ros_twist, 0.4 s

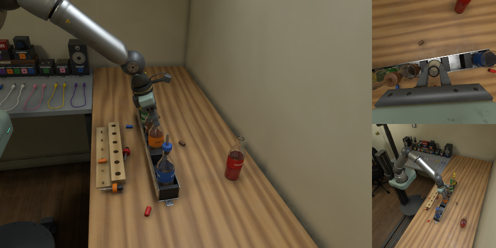R 668 -55 161, 34 -3 -94, -8 -100 0, 25. Base. Camera 516 -839 655, 27 80 -53, 96 -27 9

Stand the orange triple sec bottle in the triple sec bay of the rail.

twist: {linear: {x: 0.000, y: 0.000, z: 0.000}, angular: {x: 0.00, y: 0.00, z: 0.00}}
gripper: {position: 0.046}
cmd_vel: {linear: {x: 0.000, y: 0.000}, angular: {z: 0.000}}
